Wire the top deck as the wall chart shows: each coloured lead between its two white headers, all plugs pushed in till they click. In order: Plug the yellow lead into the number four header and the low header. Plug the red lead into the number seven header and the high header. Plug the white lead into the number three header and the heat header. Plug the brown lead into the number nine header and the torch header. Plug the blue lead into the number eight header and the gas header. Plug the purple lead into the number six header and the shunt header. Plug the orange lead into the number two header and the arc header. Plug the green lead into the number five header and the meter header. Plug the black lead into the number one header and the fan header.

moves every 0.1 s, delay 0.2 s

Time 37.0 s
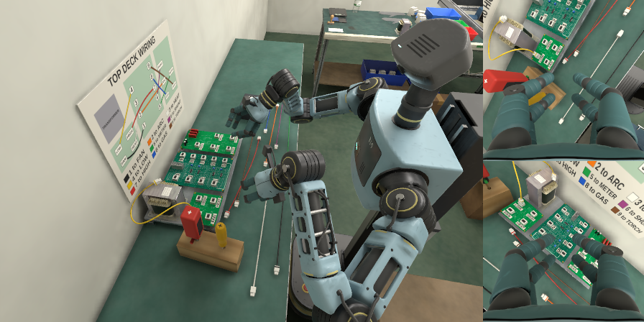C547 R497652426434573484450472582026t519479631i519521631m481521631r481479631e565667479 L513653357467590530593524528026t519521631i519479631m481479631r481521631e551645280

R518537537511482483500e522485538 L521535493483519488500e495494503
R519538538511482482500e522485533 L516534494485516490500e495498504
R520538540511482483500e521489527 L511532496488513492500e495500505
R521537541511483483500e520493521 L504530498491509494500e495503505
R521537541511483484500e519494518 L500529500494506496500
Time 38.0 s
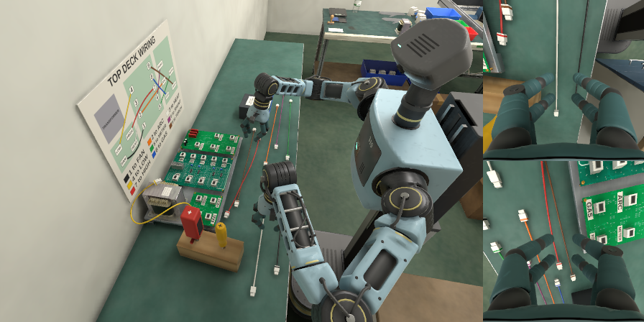C547 R514687460486599492407489534026t519479631i519521631m481521631r481479631e584657503 L522682353499600502599502484026t519521631i519479631m481479631r481521631e548646283

R511517519505492492500 L498512500
R507508510 L499507499500501500500
hold
R502500500501500500500
L501499500
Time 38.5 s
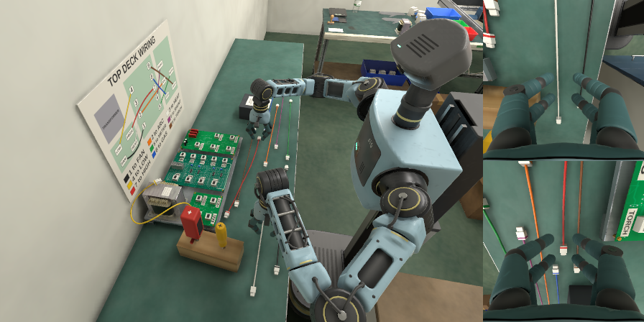C547 R520695471500600499402500520026t519479631i519521631m481521631r481479631e586657505 L520689354500600500598500482026t519521631i519479631m481479631r481521631e548648284

hold
hold
hold
R500499499 L501500499
hold
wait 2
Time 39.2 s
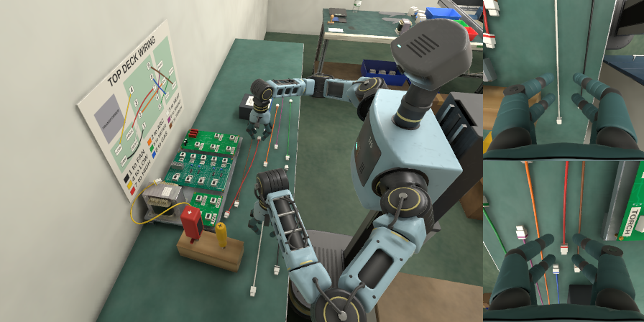C547 R519695470500600500402500520026t519479631i519521631m481521631r481479631e586657505 L520689354500600500598500482026t519521631i519479631m481479631r481521631e548648284

R500507499t500501500i500499500r500501500
R500514499t500505498i500490497m500491497r500509497
R500518500t500503500i500497500m500497500r500503500
R501517500t500507498i500488496m500488496r500512496
R501513500t500500501i500502501m500501501r500498501
R501509500i500503501
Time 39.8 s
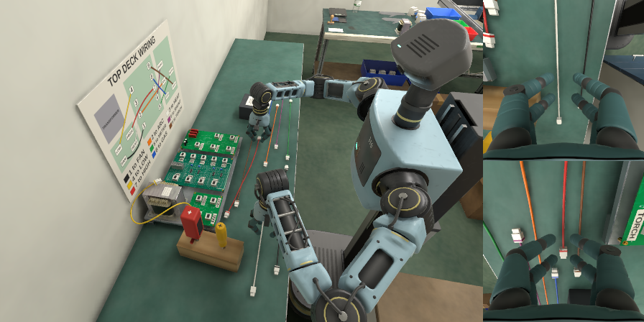C547 R519700470500600500402500520017t519482630i519516630m481516630r481484630e586659504 L520689354500600500598500482026t519521631i519479631m481479631r481521631e548648284

R501507500m500505502
R501506500
R501505500
R501504500
hold
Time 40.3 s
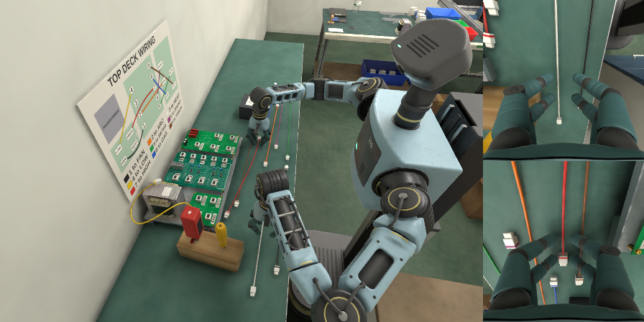C547 R519704470500600500402500520019t519482631i519517631m481517631r481482631e587660504 L520689354500600500598500482026t519521631i519479631m481479631r481521631e548648284

hold
hold
Rt500504500i500495500m500496500r500504500
hold
Rt500504500m500495500r500505500
Rt500504500i500495500m500495500r500505500
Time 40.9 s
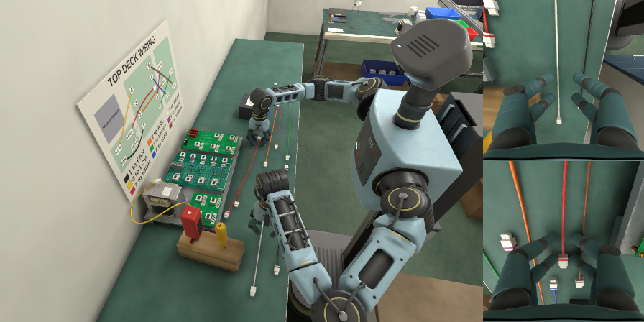C547 R519705470500600500402500520016t519484631i519516631m481516631r481483631e587660504 L520689354500600500598500482026t519521631i519479631m481479631r481521631e548648284

Rt500504500i500495500m500501500r500499500
Rt500504500i500495500m500501500r500499500
Rt500505500i500495500
Rt500504500i500495500
Rt500505500i500495500
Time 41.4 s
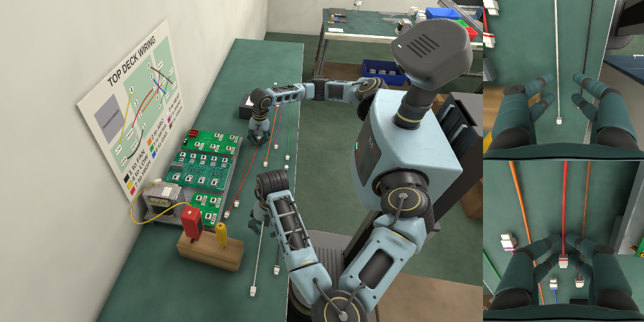C547 R519705470500600500402500520003t519490631i519509631m481515631r481485631e587660504 L520689354500600500598500482026t519521631i519479631m481479631r481521631e548648284

Rt500505500i500495500
Rt500506500i500494500
Rt500507499i500493499
Rt500509496i500487494m500489496r500511496
Rt500521487i500470480m500471485r500529485
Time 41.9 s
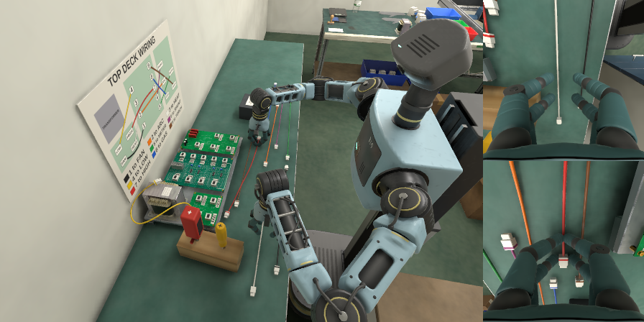C547 R519705470500600500402500520000t519494633i519507633m481515631r481484631e587660504 L520689354500600500598500482026t519521631i519479631m481479631r481521631e548648284

Rt500530478i500457464m500459471r500541471
Rt500531476i500456459m500457467r500542467
Rt500530477i500456460
Rr500542468
Rt500529478
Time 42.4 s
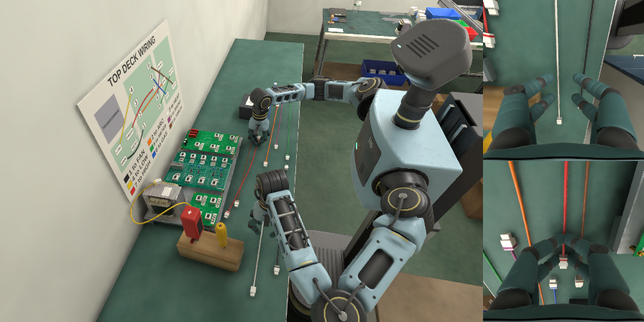C547 R519705470500600500402500520000t519497631i519506632m481512630r481488630e587660504 L520689354500600500598500482026t519521631i519479631m481479631r481521631e548648284

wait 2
Rt500502496i500485490
Rt500487500i500508499
Ri500508499
Rt500491501i500509500
Ri500508501
Ri500506501
hold
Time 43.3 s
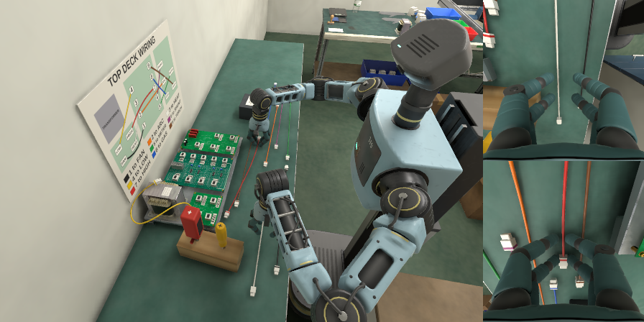C547 R519705470500600500402500520012t519484631i519512631m481512630r481488630e587660504 L520689354500600500598500482026t519521631i519479631m481479631r481521631e548648284

hold
Ri500503500
Ri500504500
Ri500504500
Rt500499500
Ri500499500
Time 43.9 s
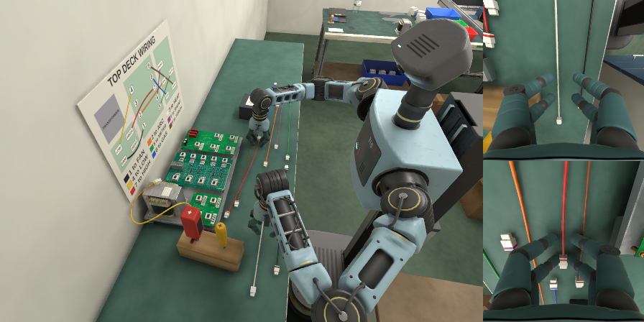C547 R519705470500600500402500520018t519484631i519518631m481512630r481488630e587660504 L520689354500600500598500482026t519521631i519479631m481479631r481521631e548648284

Ri500499500m500466478r500534478 L500499500500499500500
Rm500487495r500513495 L497498502503497502500
R501499500i500501500m500501500r500499500 L493496505506493504500
Rt500497500i500504500m500503500r500497500 L487494508511487508500
Rt500495500i500506500m500505500r500495500 L482492512516482511500
R501499499t500495500i500503500m500509500r500492500 L478491514519479513500
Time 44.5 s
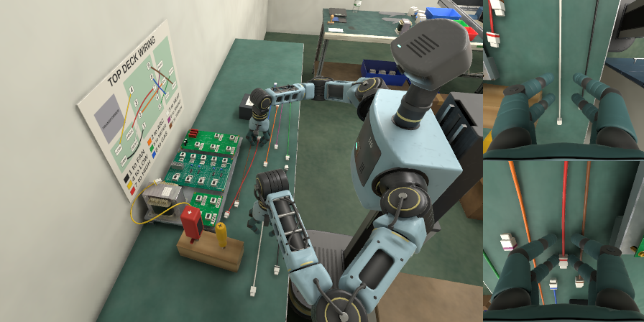C547 R519705470500600500402500520020t519483631i519519631m481514631r481486631e587660504 L518688355497600504599504487026t519521631i519479631m481479631r481521631e549648283

L477490515521478515500
Rm500505500 L476490515522477515500
R501498500 L476490514522476516500
R501494500 L477492511522476516500
R501488500 L478493510523476516500
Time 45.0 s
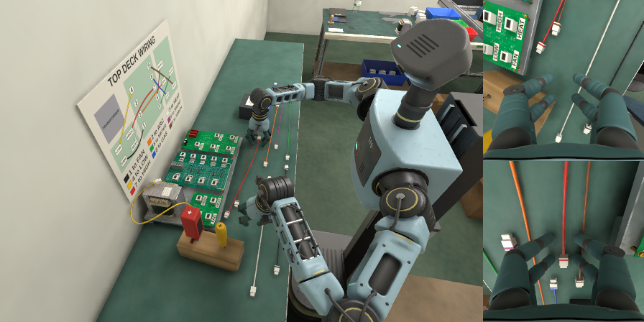C547 R519705470500600500402500520029t519478631i519523631m481522631r481478631e587660504 L507684362472592527595522524026t519521631i519479631m481479631r481521631e555648278

R501484499 L479495508523476516500
R502482498 L480497506523475516500
R503481495 L480499504524475516500
R505480492 L481500503524475516500
R506479487500499500500e494490501 L480500503523475517500e504525508
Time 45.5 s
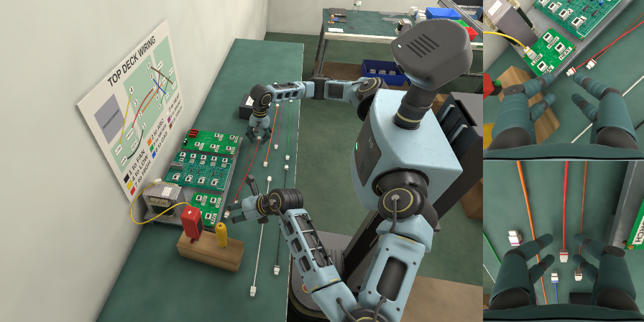C547 R519699470500600500402500520029t519477631i519523631m481522631r481477631e586658504 L496682365439570538571527565026t519521631i519479631m481479631r481521631e561651275

R507479485e493486502 L479500504522475517500
R507481486500498500500e493484503 L474501505521476516500
R507485488e494485503 L469502506520478514500e499546530
R505490492 L462503506516482512500e500548536
L458503505512487509500e501545539
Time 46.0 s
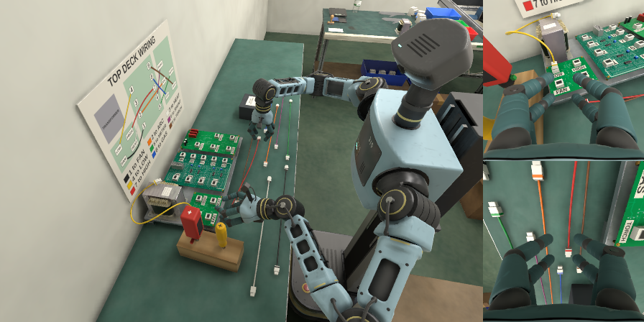C547 R522690464499600501402499518029t519477631i519523631m481522631r481477631e584653505 L484681367413540528536513592026t519521631i519479631m481479631r481521631e561665282

L463503504508491506500e502537536
L473502502505494504500e503527529
L485501501503496503500
hold
hold
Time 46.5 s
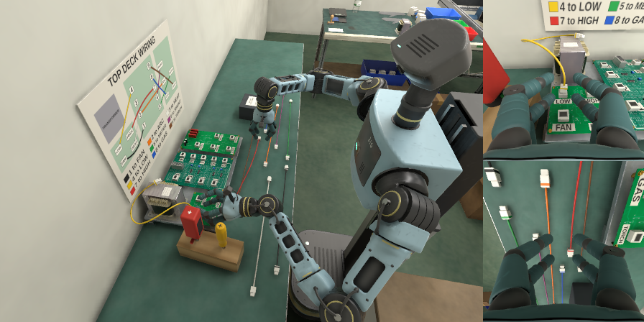C547 R522689463500600500402499518029t519477631i519523631m481522631r481477631e583652506 L468683369406527518519501598026t519521631i519479631m481479631r481521631e562680295

hold
L495504502
L488509504e499508512
L483512505e500511518
L484511504e500510516
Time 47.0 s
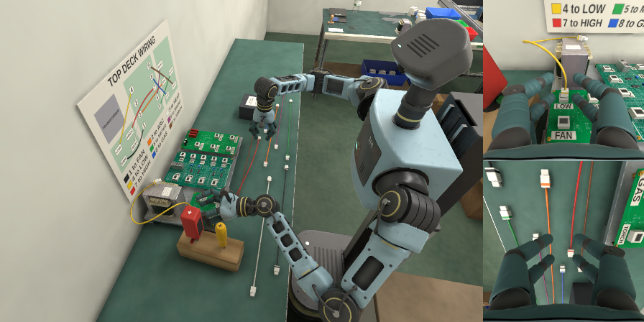C547 R523689463500600500402500518029t519477631i519523631m481522631r481477631e584652506 L466683369405526517518500598026t519521631i519479631m481479631r481521631e561681298

L490507502
L496503500
hold
hold
hold
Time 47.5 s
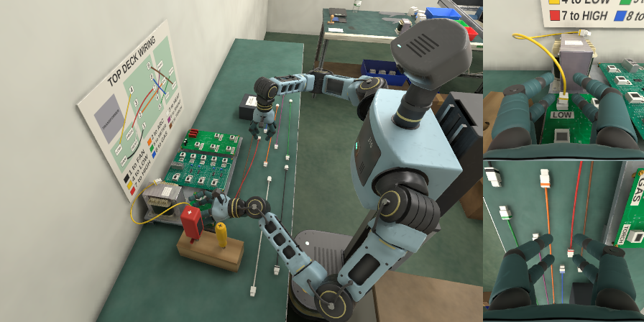C547 R523689463500600500402500518029t519477631i519523631m481522631r481477631e584652506 L461687370405526517518500598026t519521631i519479631m481479631r481521631e561684302

Lt500495500i500505500m500505500r500494500
hold
Li500505500m500505500
Lt500495500i500505500m500505500r500494500
Lt500495500i500505500m500505500r500494500
Li500505500m500505500r500494500
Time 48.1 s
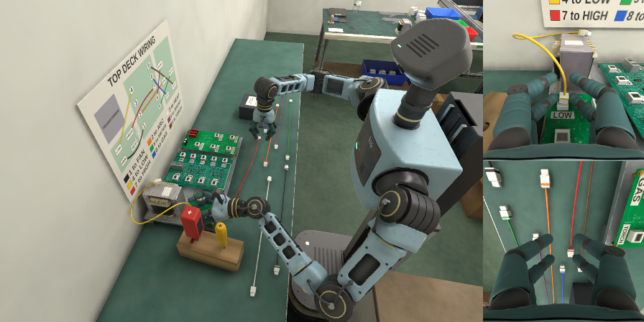C547 R523689463500600500402500518029t519477631i519523631m481522631r481477631e584652506 L461687370405526517518500598016t519516631i519484631m481484631r481515631e561684302

Lt500495500i500505500m500500499r500499499
Lt500495500i500505500m500500499r500500499
Lt500495500i500505500
Lt500495500i500506500
Lt500495500i500506500
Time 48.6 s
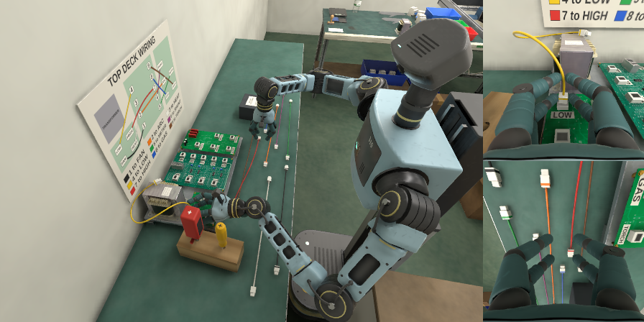C547 R522689463500600500402500518029t519477631i519523631m481522631r481477631e584652506 L461687370405526517518500598002t519509631i519490632m481485631r481514632e561684302

Lt500494499i500507499
Lt500493497i500511495m500508498r500491497
Lt500480489i500529482m500526487r500473486
Lt500470480i500542467m500539474r500460472
Lt500467477i500545461m500542468r500457467
hold
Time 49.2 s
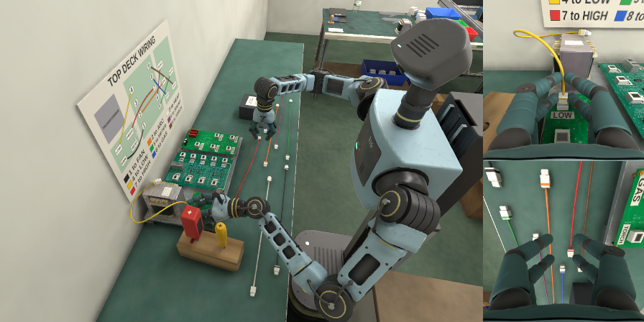C547 R522689463500600500402500518029t519477631i519523631m481522631r481477631e584652506 L461687370405526517518500598000t518507632i519492632m481487631r481512631e561684302

hold
hold
hold
Lt500497496i500514491
Lt500510499i500492499
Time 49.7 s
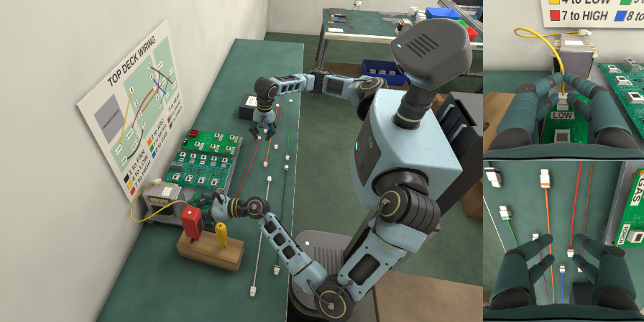C547 R523689463500600500402500518029t519477631i519523631m481522631r481477631e584652506 L461687370405526517518500598000t518507632i519492632m481487630r481511631e561684302

hold
Li500491500
hold
hold
hold
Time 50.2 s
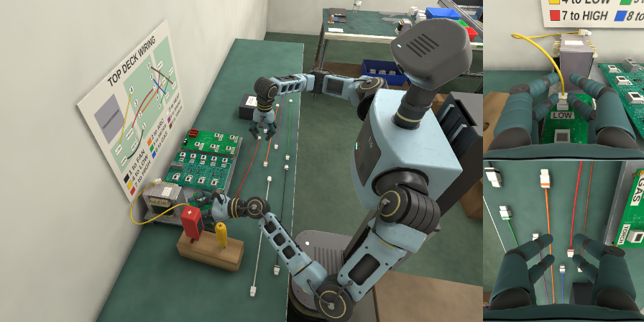C547 R522689463500600500402500518029t519477631i519523631m481522631r481477631e584652506 L461687370405526517518500598016t518516631i519484631m481487630r481511631e561684302

hold
hold
hold
hold
hold
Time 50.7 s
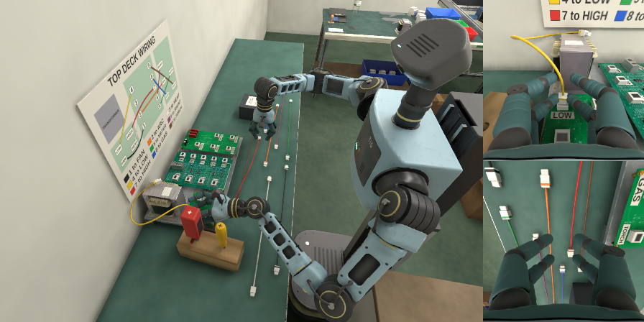C547 R523689463500600500402500518029t519477631i519523631m481522631r481477631e584652506 L461687370405526517518500598018t518517631i519483631m481487630r481511631e561684302

L501496500
L501492500
L501488500
L501485500
L502484500
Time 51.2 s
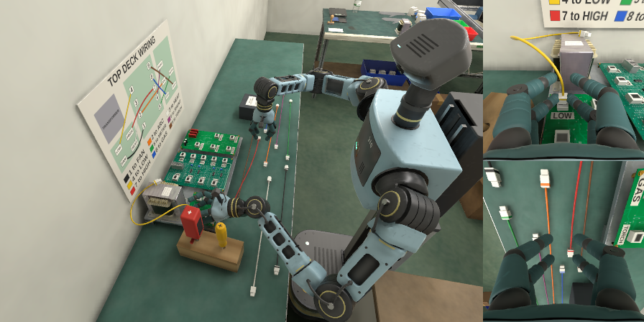C547 R522689463500600500402500518029t519477631i519523631m481522631r481477631e584652506 L460685370405526517518500598018t518517631i519483631m481487630r481511631e561683302

L501481500
R500500500 L501474501
L501467502499501501500e487489499
L502461502495502502500e484486497
L503458502491504503500e482483496
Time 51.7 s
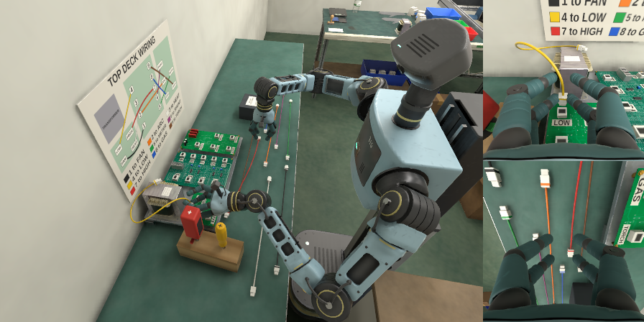C547 R522689463500600500402500518029t519477631i519523631m481522631r481477631e584652506 L461675371405526517518501598018t518517631i519483631m481487630r481511631e558681302

L504454503487505504500e480481497
L504450504485506506500e479478497
L504448504483506506500e478476498
L504449503483506506500e479474499
L503448503483506506500e479473500
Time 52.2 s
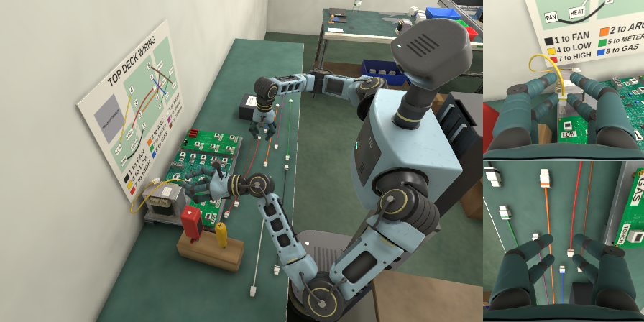C547 R522689463500600500402500518029t519477631i519523631m481522631r481477631e584652506 L462655373405523520525521595018t518517631i519483631m481487630r481511631e549672300

L501448502483506506500e480472500
L497449501484506506500e481471501
L494451500484506506500
L490453498485506505500
L487454497486506505500
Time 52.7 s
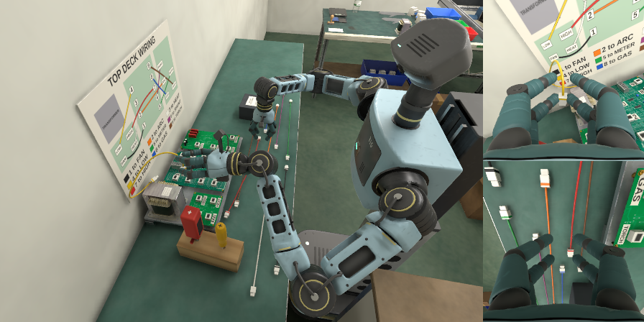C547 R522689463500600500402500518029t519477631i519523631m481522631r481477631e584652506 L461632374405520523530547583018t518517631i519483631m481487630r481511631e540660301

L485455496487506505500
L484455495487506505500
L483456494487505505500
L483456495487505505500e490470505
L483456495487505505500e490469508
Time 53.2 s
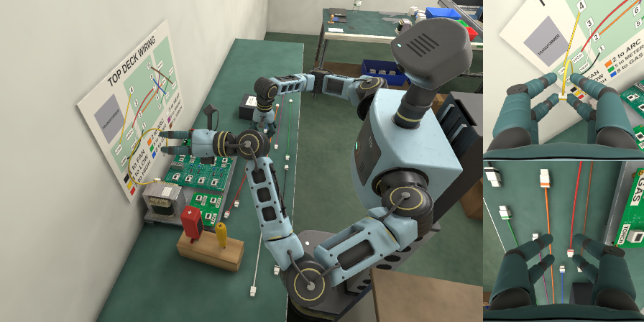C547 R522689463500600500402500518029t519477631i519523631m481522631r481477631e584652506 L454612372406519527533566568018t518517631i519483631m481487630r481511631e534647303

L485457495488505505500e492469507
L488463496491504504500
L491469496494502503500
L494475497496501502500
L496478498497501502500
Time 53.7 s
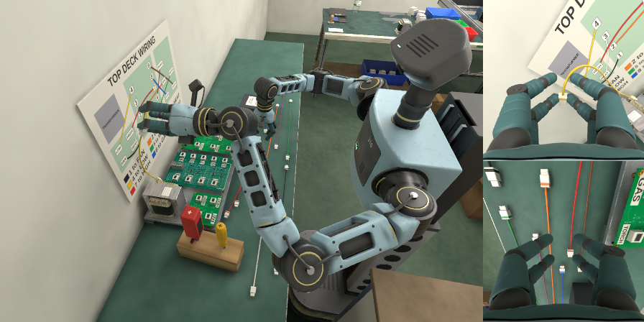C547 R522689463500600500402500518029t519477631i519523631m481522631r481477631e584652506 L447595370406518530532578554018t518517631i519483631m481487630r481511631e531635306

L497479498498501502500
L498479498498501501500
L498479499
L499478499
L499478499
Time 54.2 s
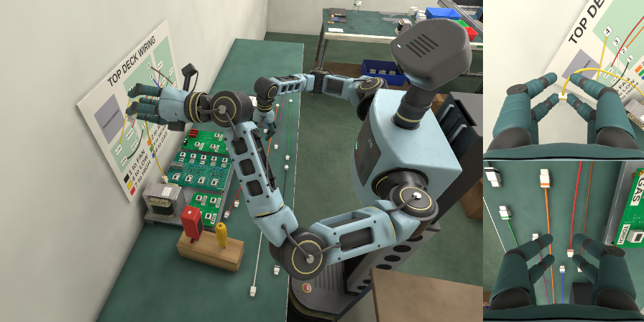C547 R522689463500600500402500518029t519477631i519523631m481522631r481477631e584652506 L445585370406518530532580550018t518517631i519483631m481487630r481511631e529629309

L499477499
L499477498
L499478498
L500480498
L500481499
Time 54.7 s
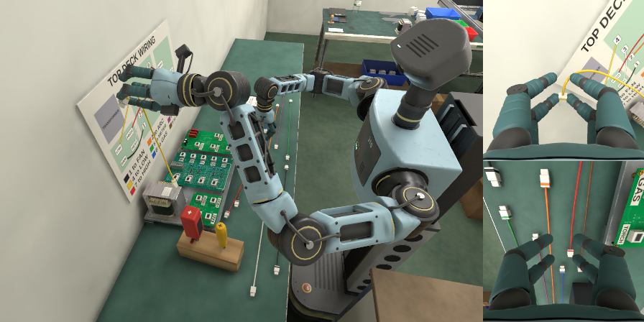C547 R522689463500600500402500518029t519477631i519523631m481522631r481477631e584652506 L443576370407519530532580550018t518517631i519483631m481487630r481511631e529622314

hold
L501493499
hold
L501499499
hold
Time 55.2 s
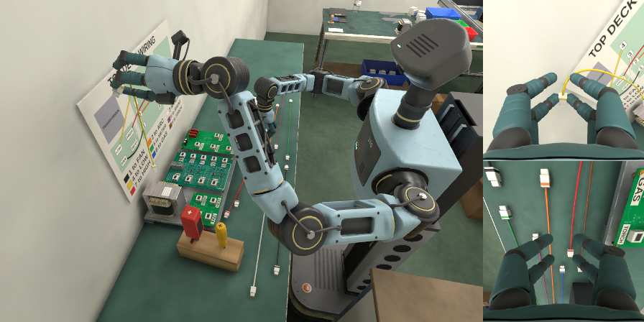C547 R522689463500600500402500518029t519477631i519523631m481522631r481477631e584652506 L443571369406518530532580550018t518517631i519483631m481487630r481511631e529619316

hold
hold
hold
hold
hold
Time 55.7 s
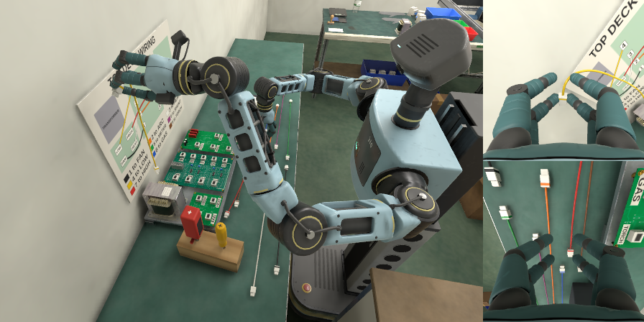C547 R522689463500600500402500518029t519477631i519523631m481522631r481477631e584652506 L443571369406518530532581550018t518517631i519483631m481487630r481511631e529619316

hold
hold
hold
hold
hold
